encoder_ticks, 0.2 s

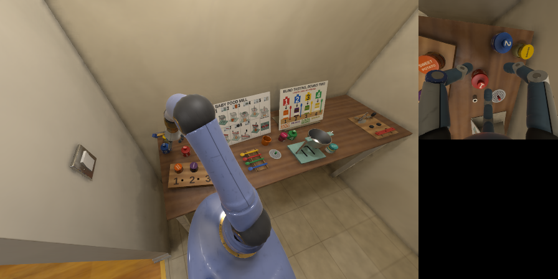R joints -29 37 -11 97 20 34 27, 570 215 138, 20 16 -97, 92 -37 13, 63, tips 0 -40 147, 35 20 146, -34 20 146. Torso joints 564. Base. Head -14 50. Camera 15 132 784, 62 -16 -77, -24 -97 0
1721,2466,1926,3149,2276,2435,2350,63,0,-40,147,35,20,146,-34,20,146,564,0,0,2048,1888,2617

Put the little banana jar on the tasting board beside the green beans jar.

1702,2564,1894,3000,2281,2474,2438,64,0,-40,147,35,20,146,-34,20,146,564,0,0,2048,1888,2617
